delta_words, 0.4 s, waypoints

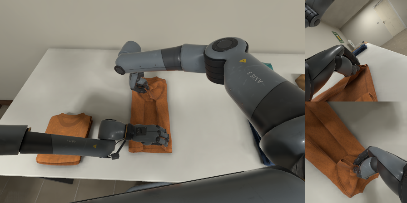R -29 589 477, 66 73 15, -72 68 -16, 0, tips 16 45 120, 25 58 124, 6 58 123, -13 53 121. L 42 601 198, 62 79 -3, -79 62 0, 0, tips 16 -45 121, 24 -57 124, 6 -55 124, -13 -51 121. Base. Head -9 56. Camera 1441, 0 83 56, 100 0 0

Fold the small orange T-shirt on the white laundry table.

R left 13 down 11 tipaway 1 ccw 1 tipright 2t505522488i498482492m500493497r500500500 L left 6 down 4 tipright 2t505474486i498518492m500509496r500500500 B500500500 E500499
